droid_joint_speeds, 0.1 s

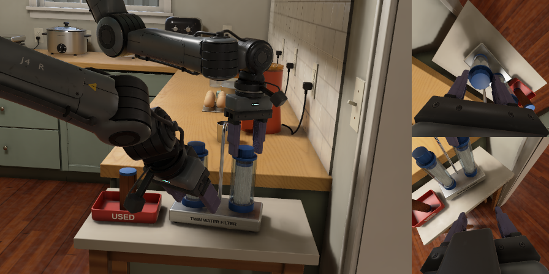R joints 8 48 -45 98 -32 -12 32, 406 -162 147, 34 58 -74, 86 -50 0, 66. L joints 23 -12 -31 66 63 -93 90, 500 47 181, 0 0 -100, -87 -49 0, 52. Torso joints 718. Base. Camera 453 -942 497, -4 96 -28, 100 6 4

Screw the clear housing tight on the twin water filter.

[0.00, 0.00, 0.00, 0.00, 0.00, 0.00, 0.00, 0.30, 0.00, 0.00, 0.00, 0.00, 0.00, 0.00, 0.00, 0.64, 0.000, 0.000, 0.000, 0.00]
